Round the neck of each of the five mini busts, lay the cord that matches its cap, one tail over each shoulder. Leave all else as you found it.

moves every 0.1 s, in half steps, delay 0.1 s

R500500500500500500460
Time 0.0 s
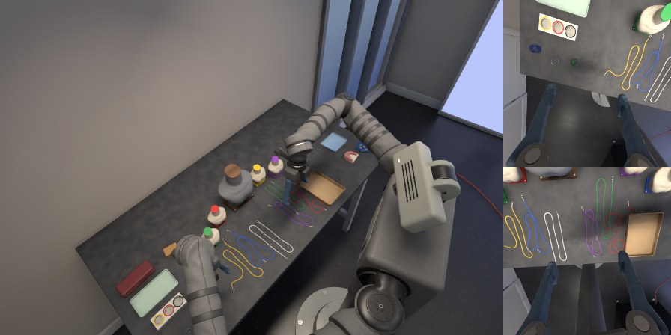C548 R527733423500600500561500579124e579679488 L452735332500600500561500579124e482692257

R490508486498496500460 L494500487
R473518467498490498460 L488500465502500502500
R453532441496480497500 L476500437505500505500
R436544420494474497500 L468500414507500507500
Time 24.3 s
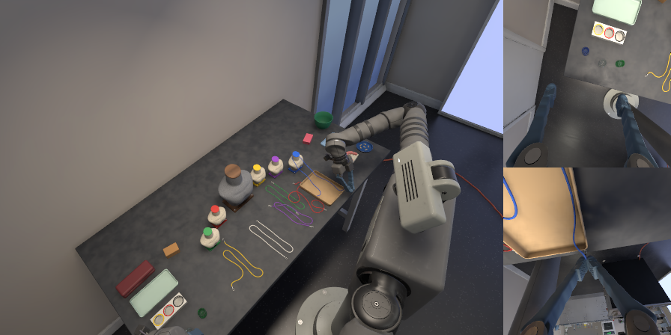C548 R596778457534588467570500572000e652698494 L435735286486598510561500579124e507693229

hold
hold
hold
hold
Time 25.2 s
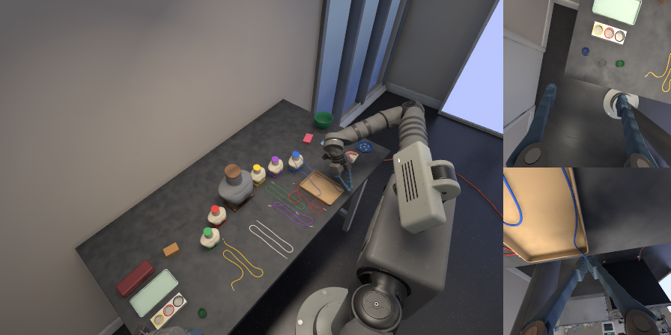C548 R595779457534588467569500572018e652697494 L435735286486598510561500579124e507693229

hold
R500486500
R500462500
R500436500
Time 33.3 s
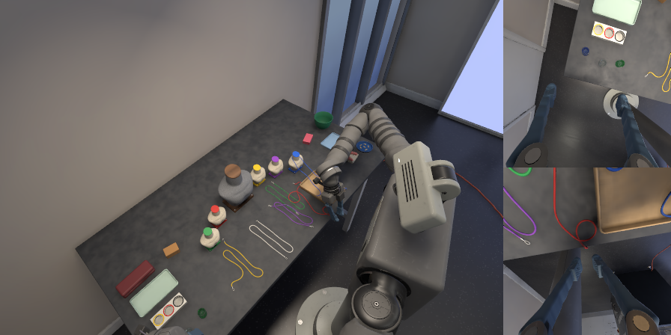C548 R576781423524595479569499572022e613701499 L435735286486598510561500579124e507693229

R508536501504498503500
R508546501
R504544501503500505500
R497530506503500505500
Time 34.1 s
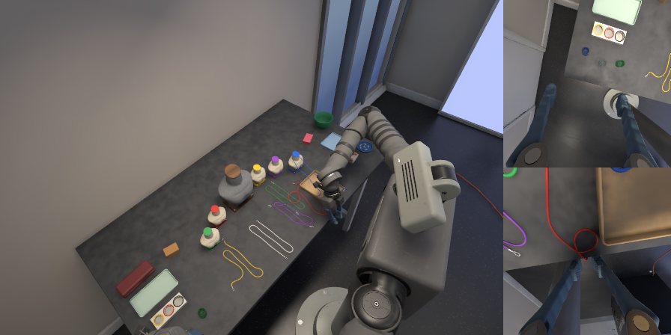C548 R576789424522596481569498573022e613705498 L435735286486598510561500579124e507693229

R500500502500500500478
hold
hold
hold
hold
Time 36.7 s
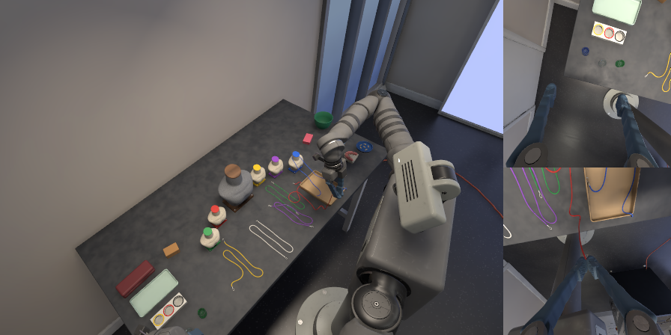C548 R572742428519597485569497573000e616681498 L435735286486598510561500579124e507693229

R474360524527500531500
R474362524529500533500
R474360522529500535500e516412474
R474360520529500533500
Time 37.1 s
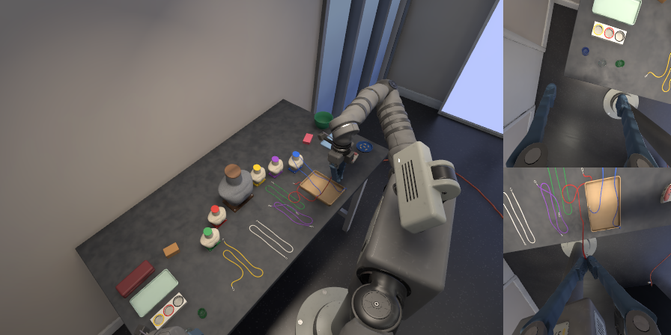C548 R567717432499600502569499572000e619668495 L435735286486598510561500579124e507693229

R474356520529500533500
R475354518529500533500
R475354514531500534500
R476352512531500534500
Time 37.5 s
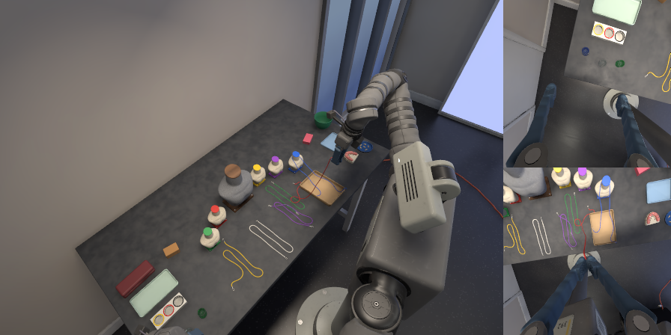C548 R563693435480596518569501572000e622655490 L435735286486598510561500579124e507693229

R476352510533500532500
R476352510531500532500
R476350508531502532500
R478350509531502532500
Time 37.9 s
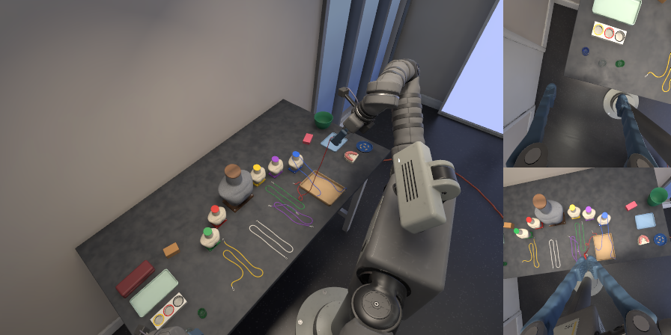C548 R559669437464587534569500572000e625641482 L435735286486598510561500579124e507693229

R479350507533502534500
R479350507533500534500
R477350506533500534500
R471352501533500534500
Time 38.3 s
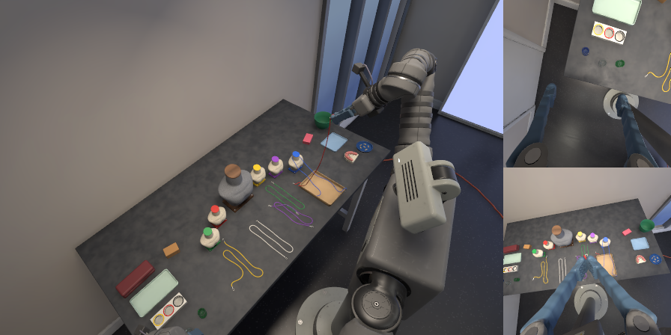C548 R556648438452574546569500572000e631630472 L435735286486598511561500579124e507693229

R465356492535500536500
R455366480536500536500
R445380464535500536500
R430398448526500527500
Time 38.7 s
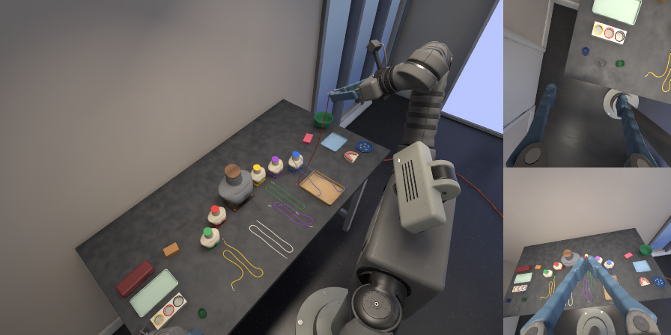C548 R549626435440554558569500572000e633621461 L435735286486598510561500579124e507693229

R416416429
R407440414e415444413
R400460404e403452411
R397478398e399462410
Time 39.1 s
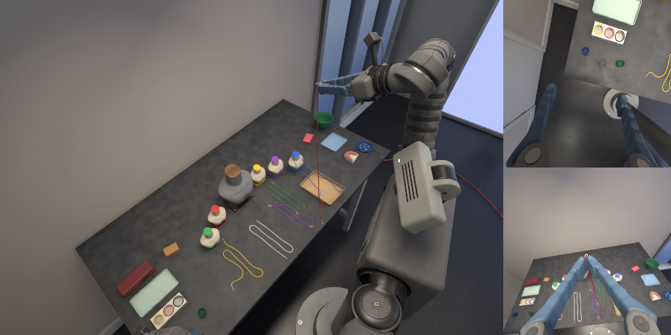C548 R536614423437547562570500572000e621612447 L435735286486598510561500579124e507693229

R398490396e402470409
R401496398e406478409
R407500403e412486410
R414500411e419492414
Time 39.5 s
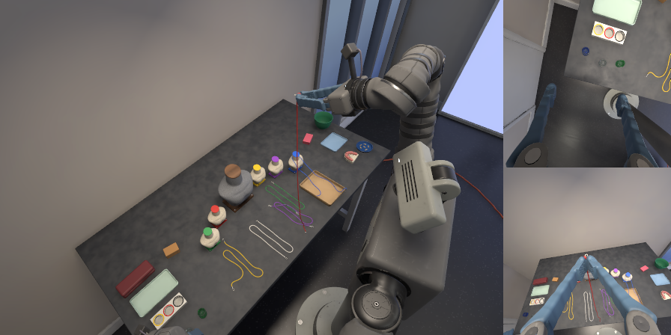C548 R519613406437547562570500572000e606607432 L435735286486598510561500579124e507693229

R419500415502498502500e427498417
R426500423
R433500430
R440498437
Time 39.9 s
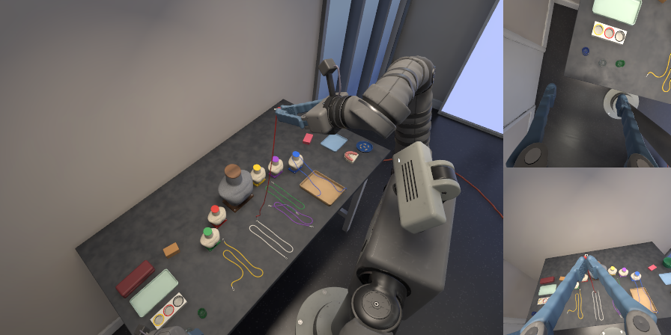C548 R507613393437546562570500572000e595607418 L435735286486598510561500579124e507693229

R447498442
R454498450
R461500457
R465500464
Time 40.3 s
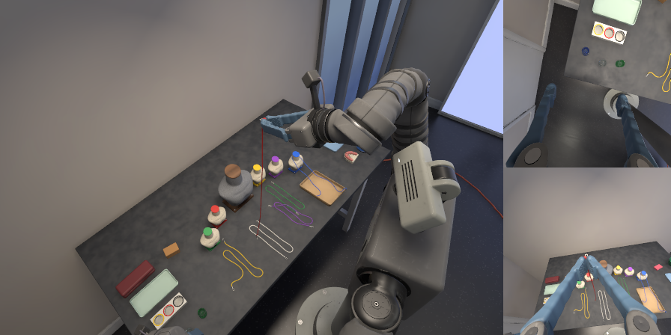C548 R498612384436546562570500572000e588609407 L435735286486598510561500579124e507693229

R472500471
R483500481
R491500490
hold
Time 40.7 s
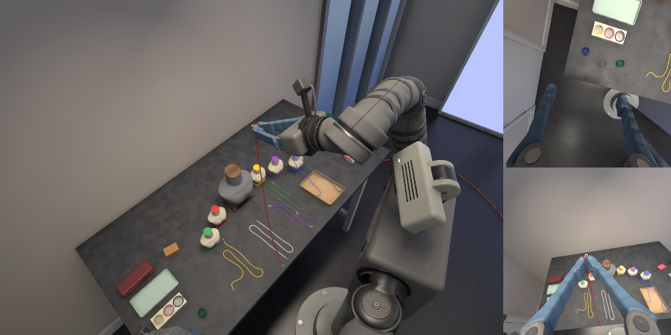C548 R495612381436546562569500572000e586610403 L435735286486598510561500579124e507693229

hold
hold
hold
R500528500496500497500
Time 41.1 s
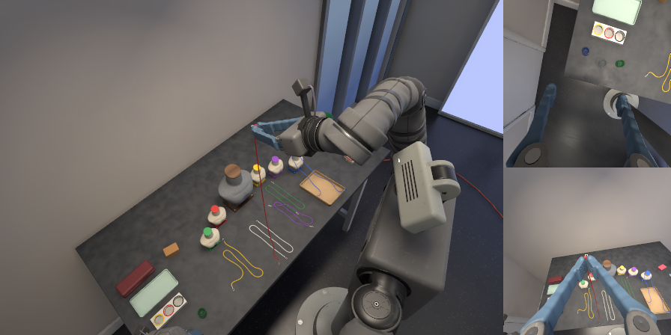C548 R495613381436546562569500572000e585610403 L435735286486598510561500579124e507693229

R500560500493500493500e479508529
R500598500488500488500
R498624500485500483500
R500640498483500481500
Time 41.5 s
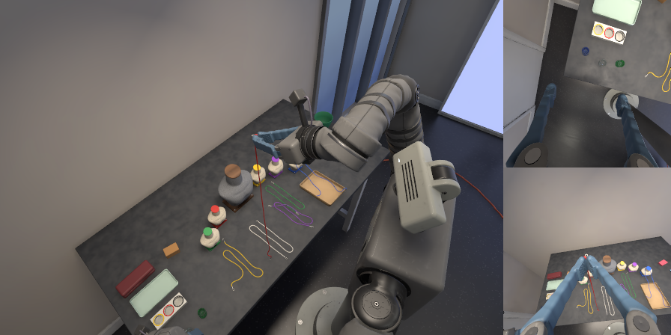C548 R495628381439553559569500572000e581612409 L435735286486598511561500579124e507693229

R500648498481500479500e442534557
R500652498481500479500e434542558
R500654498481500479500e430550557
R500652498481502481500e428556555
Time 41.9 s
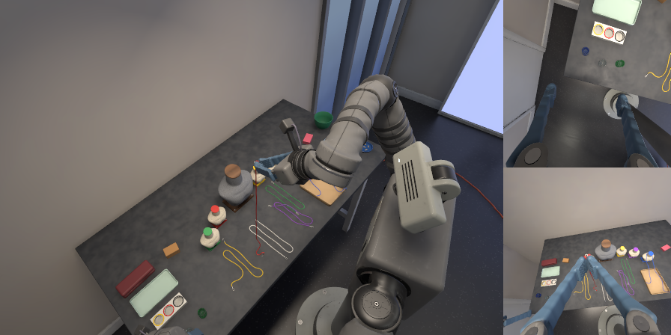C548 R495650380444564553569500572000e572618418 L435735286486598511561500579124e507693229

R500652498481502481500e426564553
R500652498479500480500e424572552
R500652498479500478500e427578551
R500652498481500479500e427586549
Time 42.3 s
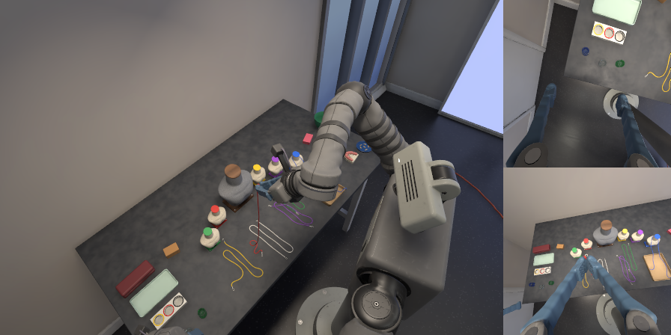C548 R495674380452575546569500572000e560629427 L435735286486598511561500579124e507693229

R502652498481500479500
R500652498481500481500
R498652500481500481500
R496652501483500483500e442610543
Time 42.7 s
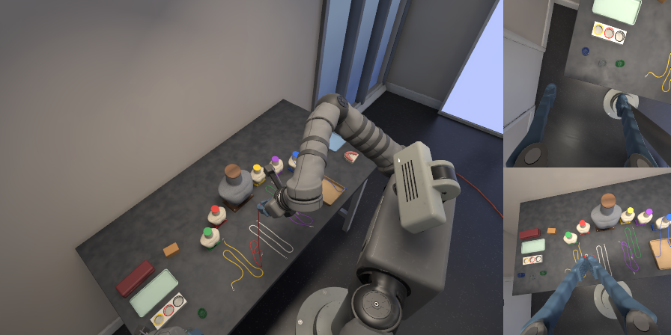C548 R495699380461584538569500572000e549644434 L435735286486598510561500579124e507693229

R493652503485500483500e447614540
R491650505486500486500e456614535
R488650508490500488500e462612532
R484648512491500490500e471610530
